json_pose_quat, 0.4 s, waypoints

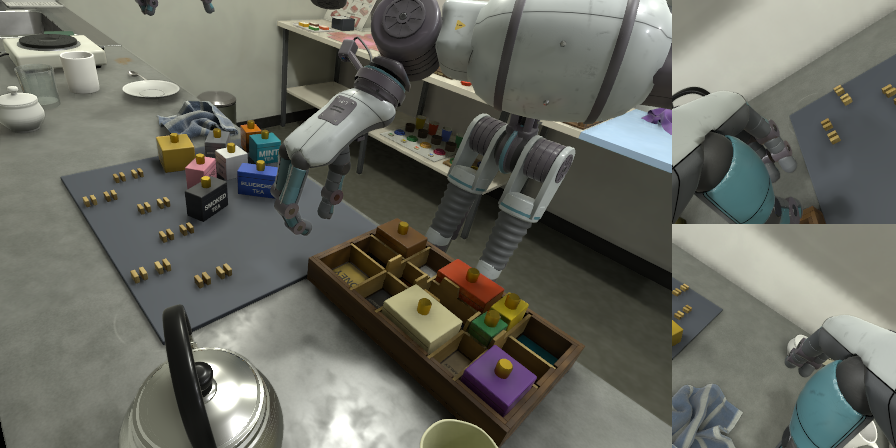R 591 -572 1162, 0 0 -100, 100 0 0, 119, tips 21 -14 152, 30 130 154, 6 130 155. L 716 107 1023, 1 0 -100, -100 -7 -1, 27, tips 21 -34 153, 34 -82 155, 9 -82 154. Base. Camera 1029 478 1339, -57 -59 -56, -76 64 10
{"right": {"position": [0.591, -0.572, 1.162], "rotation": [0.000, 0.707, 0.707, -0.001], "gripper": 0.119, "thumb": [0.021, -0.014, 0.152], "index": [0.030, 0.130, 0.154], "middle": [0.006, 0.130, 0.155]}, "left": {"position": [0.716, 0.107, 1.023], "rotation": [0.003, -0.732, 0.681, -0.005], "gripper": 0.027, "thumb": [0.021, -0.034, 0.153], "index": [0.034, -0.082, 0.155], "middle": [0.009, -0.082, 0.154]}, "base": [0.000, 0.000, 0.000]}

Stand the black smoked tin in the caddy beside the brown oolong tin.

{"right": {"position": [0.591, -0.572, 1.163], "rotation": [0.000, 0.707, 0.707, 0.000]}, "left": {"position": [0.742, -0.045, 1.024], "rotation": [0.006, -0.578, 0.816, -0.006], "index": [0.034, -0.082, 0.154], "middle": [0.009, -0.081, 0.155]}}
